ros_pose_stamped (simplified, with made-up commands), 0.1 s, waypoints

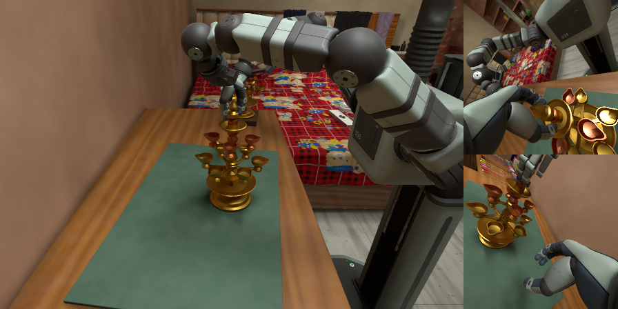R 482 -179 208, -9 12 -99, 84 55 -1, 35, tips 13 16 104, 20 63 105, 5 63 105, -8 34 55. L 493 19 278, 0 0 -100, 62 78 0, 35, tips 13 -15 104, 20 -63 105, 5 -64 106, -8 -34 55. Base. Camera 508 693 547, -2 -87 -50, -100 1 2
right_pose: {position: {x: 0.4818, y: -0.1788, z: 0.2076}, orientation: {x: -0.474, y: -0.877, z: -0.031, w: 0.069}}
right_gripper: {position: 0.0349}
right_thumb: {thumb_x: 0.0129, thumb_y: 0.0156, thumb_z: 0.1044}
right_index: {index_x: 0.0199, index_y: 0.0629, index_z: 0.1052}
right_middle: {middle_x: 0.0052, middle_y: 0.0634, middle_z: 0.1055}
right_ring: {ring_x: -0.0082, ring_y: 0.0338, ring_z: 0.0550}
left_pose: {position: {x: 0.4934, y: 0.0191, z: 0.2783}, orientation: {x: -0.329, y: -0.944, z: -0.002, w: 0.001}}
left_gripper: {position: 0.0354}
left_thumb: {thumb_x: 0.0125, thumb_y: -0.0154, thumb_z: 0.1039}
left_index: {index_x: 0.0201, index_y: -0.0631, index_z: 0.1047}
left_middle: {middle_x: 0.0053, middle_y: -0.0638, middle_z: 0.1058}
left_ring: {ring_x: -0.0083, ring_y: -0.0339, ring_z: 0.0547}
base: {forward: 0.0000, left: 0.0000, turn_left: 0.000}

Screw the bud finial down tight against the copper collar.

right_pose: {position: {x: 0.4815, y: -0.1779, z: 0.2082}, orientation: {x: -0.474, y: -0.877, z: -0.032, w: 0.074}}
right_gripper: {position: 0.0362}
right_thumb: {thumb_x: 0.0133, thumb_y: 0.0155, thumb_z: 0.1045}
right_index: {index_x: 0.0199, index_y: 0.0624, index_z: 0.1052}
right_middle: {middle_x: 0.0053, middle_y: 0.0633, middle_z: 0.1055}
right_ring: {ring_x: -0.0082, ring_y: 0.0338, ring_z: 0.0551}
left_pose: {position: {x: 0.4927, y: 0.0197, z: 0.2788}, orientation: {x: -0.055, y: -0.999, z: -0.002, w: -0.002}}
left_gripper: {position: 0.0365}
left_thumb: {thumb_x: 0.0126, thumb_y: -0.0153, thumb_z: 0.1039}
left_index: {index_x: 0.0201, index_y: -0.0632, index_z: 0.1058}
left_middle: {middle_x: 0.0054, middle_y: -0.0632, middle_z: 0.1056}
left_ring: {ring_x: -0.0082, ring_y: -0.0338, ring_z: 0.0553}
base: {forward: -0.0004, left: -0.0001, turn_left: 0.000}
